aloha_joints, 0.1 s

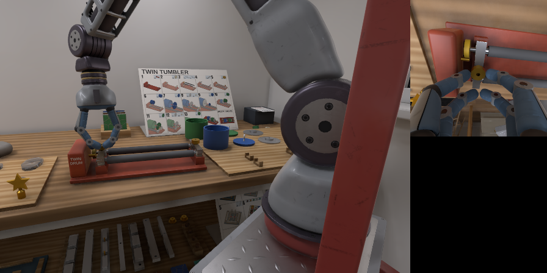R joints -10 30 103 8 56 121, 788 118 85, -18 8 -98, -43 -90 0, 24, tips 18 -20 147, 18 20 147, -18 9 143, -18 -8 143. Torso joints 382. Base. Camera 205 420 290, 60 -75 -28, -78 -63 3
[-0.179, 0.525, 1.799, 0.132, 0.983, 2.111, 0.19, 0.018, -0.020, 0.147, 0.018, 0.020, 0.147, -0.018, 0.009, 0.143, -0.018, -0.008, 0.143, 0.382, 0.000, 0.000, 0.000]

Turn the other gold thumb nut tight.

[-0.201, 0.535, 1.779, 0.041, 1.019, 1.746, 0.24, 0.018, -0.023, 0.147, 0.018, 0.023, 0.147, -0.018, 0.013, 0.143, -0.018, -0.012, 0.143, 0.382, 0.000, 0.000, 0.000]
